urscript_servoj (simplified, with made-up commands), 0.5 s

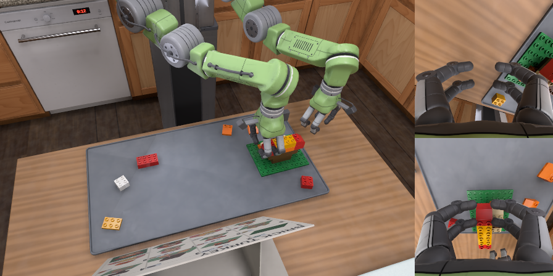R joints -38 28 33 43 133 131 -15, 515 144 87, 0 1 -100, -100 -9 -1, 21, tips 18 -18 130, 18 18 131, -18 21 130, -18 -21 130. L joints 24 -25 77 52 132 131 -132, 435 354 53, 0 0 -100, 49 -87 0, 34, tips 18 25 131, 18 -25 131, -18 -24 131, -18 25 131. Torso joints 769. Base. Camera 1042 -136 806, -63 13 -76, 20 98 0
right: servoj([-0.6625, 0.4952, 0.5777, 0.7498, 2.3215, 2.2789, -0.2533])
right: rq_move(213)
right: set_thumb([0.018, -0.018, 0.130])
right: set_index([0.018, 0.018, 0.131])
right: set_middle([-0.018, 0.021, 0.130])
right: set_ring([-0.018, -0.021, 0.130])
left: servoj([0.4166, -0.4404, 1.3410, 0.9144, 2.3103, 2.2894, -2.3084])
left: rq_move(187)
left: set_thumb([0.018, 0.025, 0.131])
left: set_index([0.018, -0.025, 0.131])
left: set_middle([-0.018, -0.024, 0.131])
left: set_ring([-0.018, 0.025, 0.131])
set_torso([0.769])
set_base([0.000, 0.000, 0.0000])

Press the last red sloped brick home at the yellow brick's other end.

right: servoj([-0.6679, 0.4991, 0.5753, 0.7402, 2.3101, 2.2824, -0.2527])
right: rq_move(208)
right: set_thumb([0.018, -0.021, 0.130])
right: set_index([0.018, 0.022, 0.131])
right: set_middle([-0.018, 0.006, 0.125])
right: set_ring([-0.018, -0.008, 0.125])
left: servoj([0.4181, -0.4420, 1.3431, 0.9145, 2.3100, 2.2908, -2.3106])
left: set_middle([-0.018, -0.025, 0.131])
set_base([0.000, 0.000, -0.0004])
